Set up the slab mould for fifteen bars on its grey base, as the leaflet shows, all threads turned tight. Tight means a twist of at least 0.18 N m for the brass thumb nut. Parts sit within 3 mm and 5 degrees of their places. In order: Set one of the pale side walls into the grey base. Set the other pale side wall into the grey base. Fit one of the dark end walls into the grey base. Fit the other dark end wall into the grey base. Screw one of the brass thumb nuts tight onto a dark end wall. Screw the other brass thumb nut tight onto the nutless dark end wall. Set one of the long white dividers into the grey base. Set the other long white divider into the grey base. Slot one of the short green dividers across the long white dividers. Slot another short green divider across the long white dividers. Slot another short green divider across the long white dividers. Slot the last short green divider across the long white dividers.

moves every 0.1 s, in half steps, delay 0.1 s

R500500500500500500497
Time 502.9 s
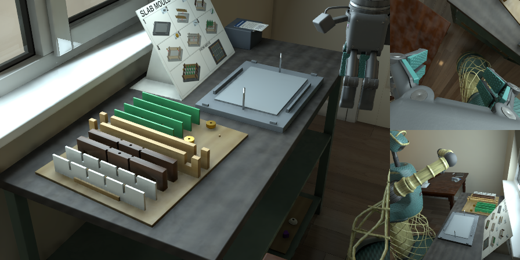C531 R565602450499600500524500597112e557545570

R491506508
R476514521500502500491
R454524540500506500500
R434534557500508500491
R424542566500508500500
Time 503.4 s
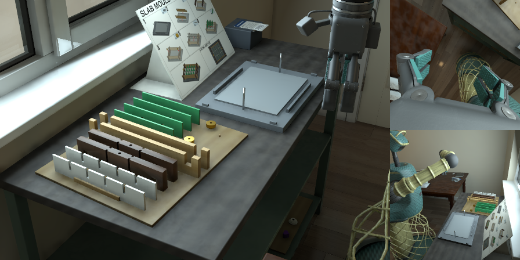C531 R558606456499600500526500596098e555547575

R418546572500510500491
R414546574500510500500
R413548575500510500491
R413548575500510500500
R414548574502510501491
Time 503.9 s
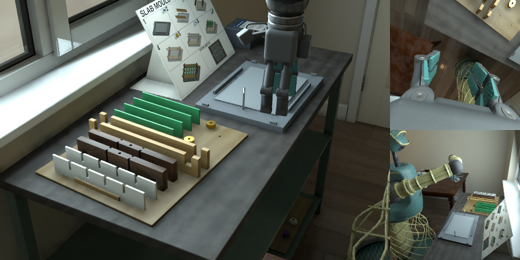C531 R537618474500600500534500594074e551556594

R414546574502510501500
R416548572500510500492
R414546574500510500500
R414548574502510501491
R416546572502508501500
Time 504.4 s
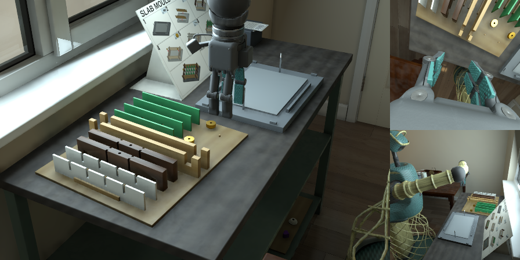C531 R511633497500600500544500590054e550565609

R414548574502508501492
R413548575500508503500
R414546574499508502492
R414546571500508500500
R415548569502508501496
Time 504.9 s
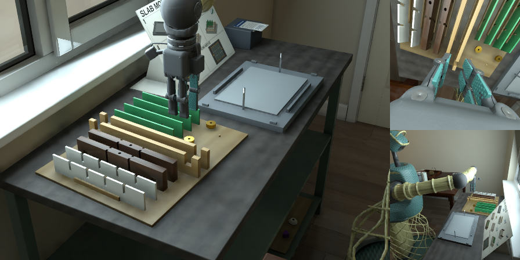C531 R487646518500600500551500586031e550574619

R423550563500506503500
R436546555500504503500
R452540543
R468532525
R484518510
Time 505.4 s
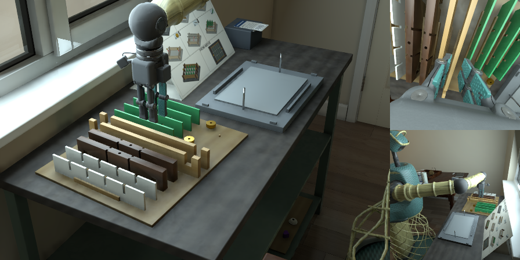C531 R469659533500600500554500584027e549583622

R495506503
hold
hold
hold
hold
R503518500
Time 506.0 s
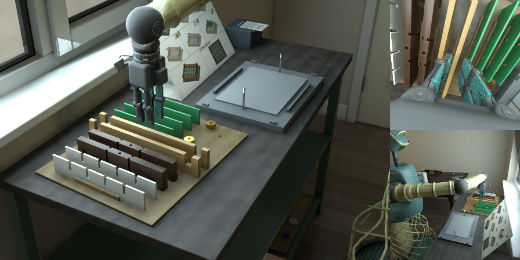C531 R468660534499600501554500584027e549584621

R503538500
R500554500
R500558500500502500500
R501550498
R500532500
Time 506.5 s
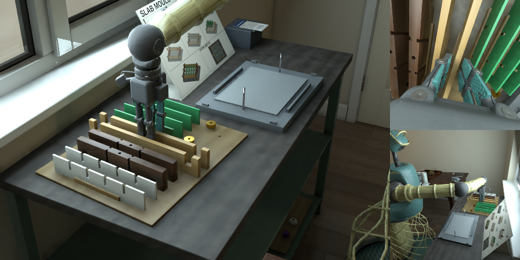C531 R468672534500600501555500584027e548590621

R500514500
hold
hold
R500500500500500500474
hold
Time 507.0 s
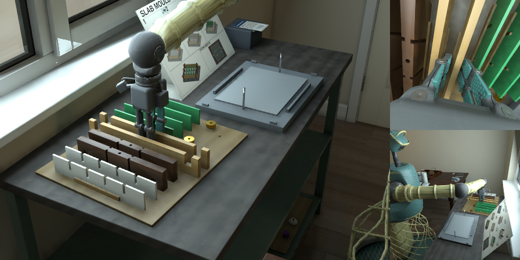C531 R468675534500600501555500584026e548592620

hold
hold
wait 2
R501476498
R501446498
R502412501e503458508
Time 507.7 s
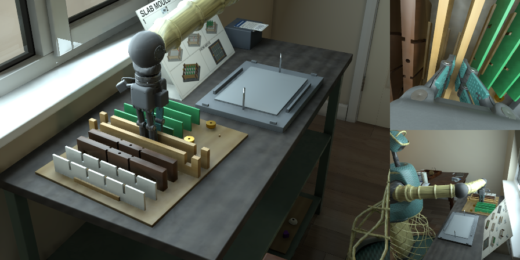C531 R468674534500600501555500584012e548591621

R510394506500504500500e507448517
R541406526500518500500e518444550
R577432546500534500500e531450586
R601464561498546499500
R610490569498550496500
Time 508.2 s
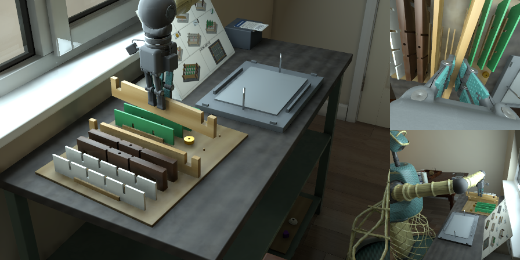C531 R477651539498600501566501575012e553578632

R608500573500552497500
R605502581500554497500
R595500591500556497500
R585500601500558497500e569490600
R574500607500558497500
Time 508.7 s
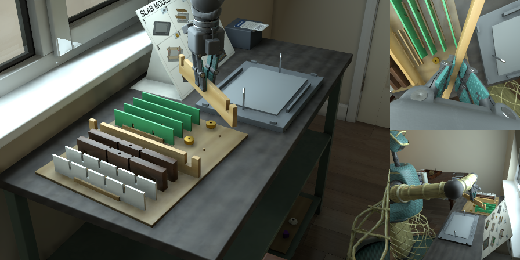C531 R505650561498600500594502534012e568570662

R567502612500556497500
R553500618500552497500
R541500623500548497500e591504587
R530502627500546497500e592514583
R520504629501542498500
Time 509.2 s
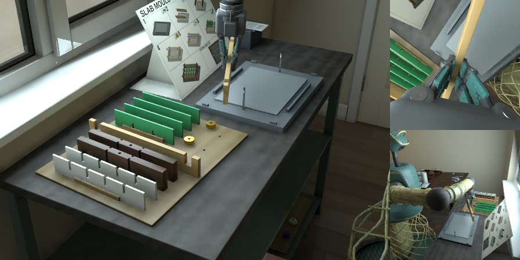C531 R521649592499600499599501484012e592569688

R514512624501538498500
R513526610500534500500
R509550577502524501500
R506570542503514500500e518534516
R500564516
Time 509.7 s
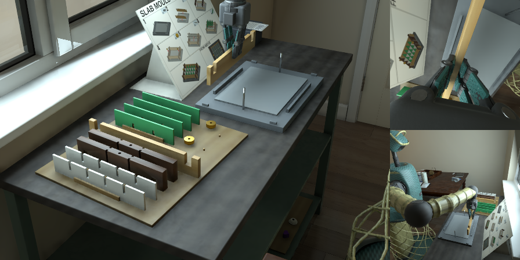C531 R525654621499600499589500454012e612574703

R500546503
R501520498
hold
hold
hold
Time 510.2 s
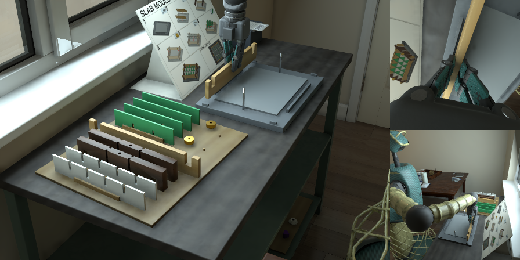C531 R526666625500600500587501451012e612579704

hold
R500498497
hold
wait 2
R500500500499500502500
R499504502497500503500
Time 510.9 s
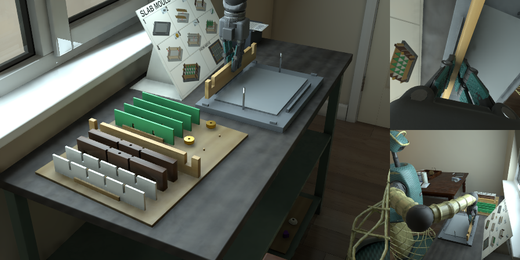C531 R526666624499600500587501451012e611578704

R499508502495500503500
R500510500
R502510501499500502500
R500508500
R502504501
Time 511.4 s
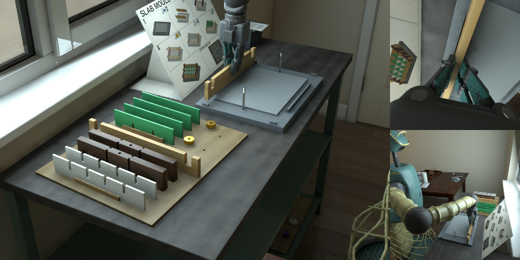C531 R525669625497600497587501451012e613580705

R502502501
R501504498504500498500
R500508497505500497500
R498510496504500498500
R500510497
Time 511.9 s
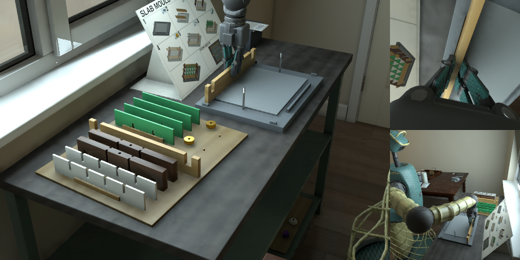C531 R525671625499600500587501451012e612580704

R500506500
R500504500
hold
R500500500500500500500
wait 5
R500500500500500500514
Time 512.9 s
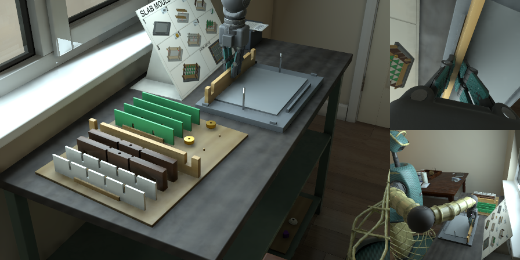C531 R525672625499600501587501451012e611580703

hold
hold
hold
hold
R501484498
R501462498
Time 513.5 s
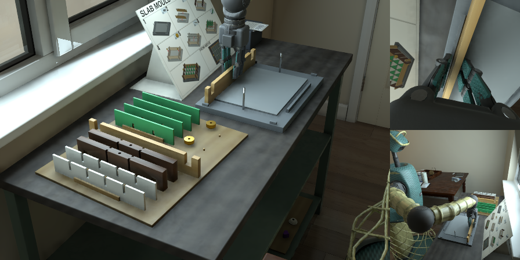C531 R525672625499600501587501451026e611580703

R495434490500496500500
R487410475500490500500
R467420447500474500500
R446456416500458500500e423480446
R432486395500450497500e400494429
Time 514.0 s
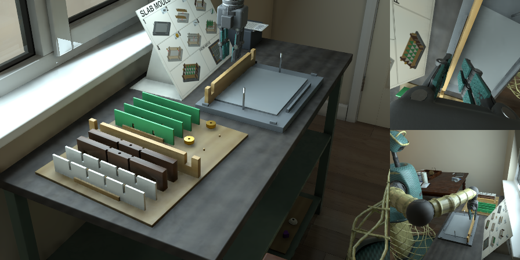C531 R522654619498600500592502460026e608572700

R429500390500446497500e398502422
R430502388500446500500e404508419
R432502390499446502500
R432502390499446502500
R430502391500446503500
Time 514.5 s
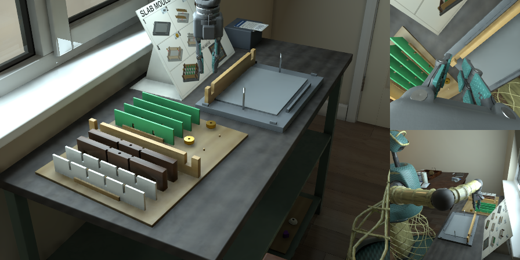C531 R503653590500600500600500509026e581572678

R429504390500446503500
R429502390499448502500
R430504391499452502500
R430504391500454503500
R430502391500456503500e447526387
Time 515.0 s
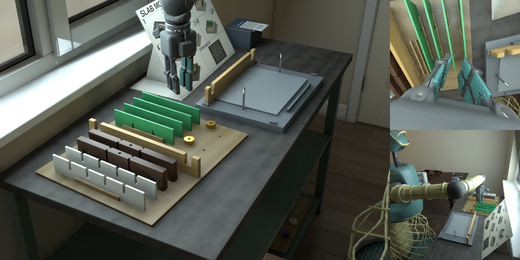C531 R486653562501600500586499552026e561575650

R430504391500458503500
R437512399500464503500
R443518410500472503500
R456524432499482502500
R470526458499490502500
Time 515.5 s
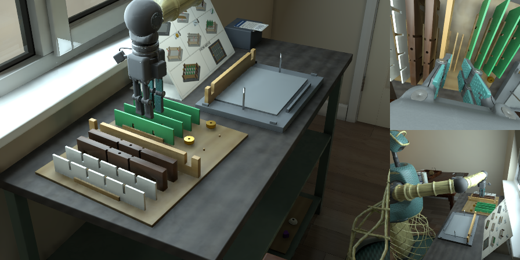C531 R466656531501600501558499581026e548583618

R485520481
hold
R499500502
hold
hold
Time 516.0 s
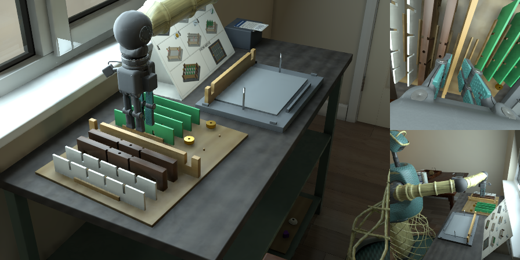C531 R462660525501600500554500584026e546586609

hold
hold
R500500503
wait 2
R500502500
R500518500502500501500
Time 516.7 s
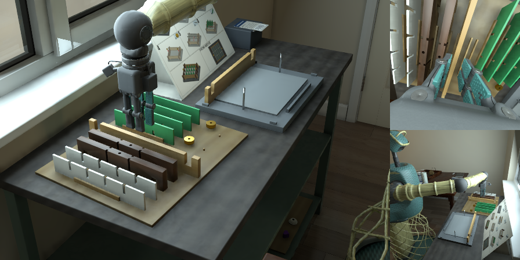C531 R462660526500600500554500584026e547586610

R500538500
R498554499
R500560500
R501550498499500502500
R501532498
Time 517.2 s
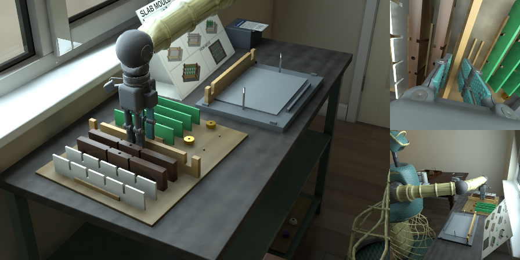C531 R462671526500600501554499584026e546592609

R500516500
R500504500
hold
R500498500500500500474
hold
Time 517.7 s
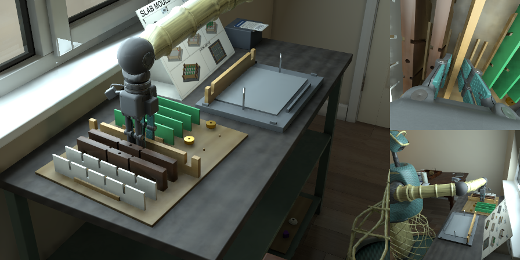C531 R462675525499600500554500584026e546594609

hold
hold
hold
hold
R500478500
R500452500
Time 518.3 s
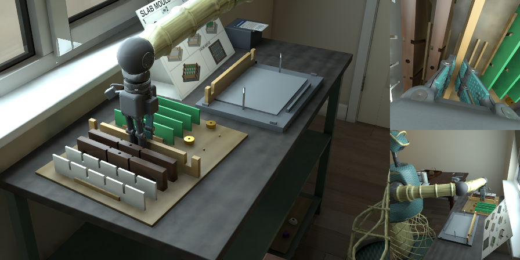C531 R462675525499600500554500584012e546594609

R503420500
R509402502500502500500
R531404522500514500500
R561424543501526498500
R585456558500536497500
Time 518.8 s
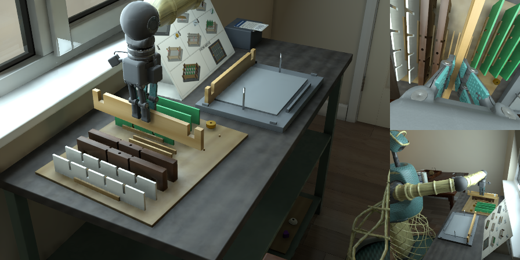C531 R467653529498600501561501580012e548582615

R599486566500542497500
R605500568500544497500
R607500569500544497500
R605500571500544497500
R605502571500544497500e552486596
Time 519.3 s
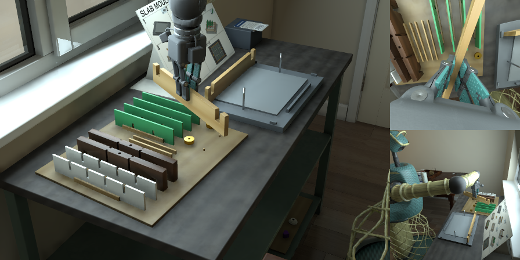C531 R494649546498600501587501550012e558571643

R605500568500544497500e554488590
R605502568500544497500e560486590
R605500568500544497500e562484584
R604500570500544497500e566486582
R604500570501542498500e569488576
